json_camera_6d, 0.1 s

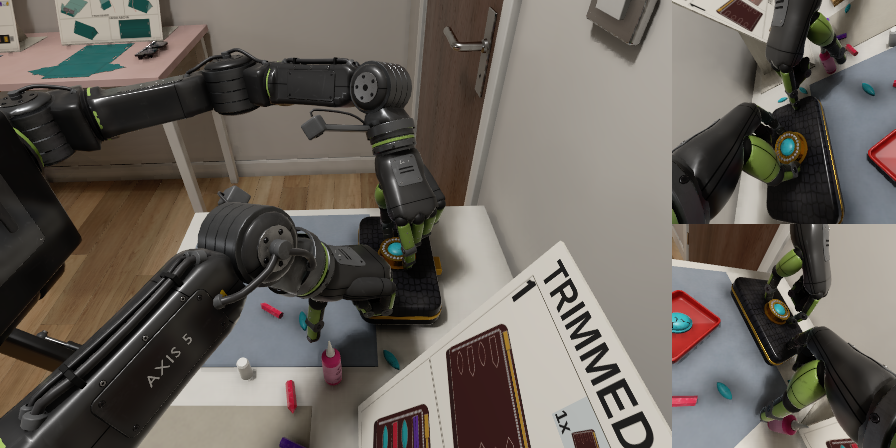R 23 110 519, 8 74 66, 84 -41 35, 70, tips 15 -12 123, 15 102 125, 6 44 74, -10 40 66, -21 39 59. L 90 33 589, 7 76 65, -30 -60 74, 28, tips 17 -17 124, 15 -77 125, 6 -44 64, -10 -41 57, -22 -40 52. Base. Camera 475, -5 -75 -66
{"right": {"position": [0.023, 0.110, 0.519], "rotation": [-0.533, -0.530, 0.660, 0.842, -0.409, 0.352], "gripper": 0.070, "thumb": [0.015, -0.012, 0.123], "index": [0.015, 0.102, 0.125], "middle": [0.006, 0.044, 0.074], "ring": [-0.010, 0.040, 0.066], "little": [-0.021, 0.039, 0.059]}, "left": {"position": [0.090, 0.033, 0.589], "rotation": [-0.951, 0.243, -0.189, -0.301, -0.604, 0.738], "gripper": 0.028, "thumb": [0.017, -0.017, 0.124], "index": [0.015, -0.077, 0.125], "middle": [0.006, -0.044, 0.064], "ring": [-0.010, -0.041, 0.057], "little": [-0.022, -0.040, 0.052]}, "base": [0.000, 0.000, 0.000]}

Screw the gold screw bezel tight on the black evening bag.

{"right": {"position": [0.021, 0.116, 0.523], "rotation": [-0.533, -0.530, 0.660, 0.844, -0.388, 0.370], "gripper": 0.055, "thumb": [0.015, -0.012, 0.123], "index": [0.015, 0.091, 0.127], "middle": [0.006, 0.044, 0.074], "ring": [-0.010, 0.040, 0.066], "little": [-0.021, 0.039, 0.059]}, "left": {"position": [0.091, 0.032, 0.590], "rotation": [-0.864, 0.363, -0.348, -0.500, -0.540, 0.677], "gripper": 0.032, "thumb": [0.017, -0.014, 0.124], "index": [0.015, -0.080, 0.125], "middle": [0.006, -0.044, 0.065], "ring": [-0.010, -0.041, 0.057], "little": [-0.022, -0.040, 0.053]}, "base": [0.000, 0.000, 0.000]}
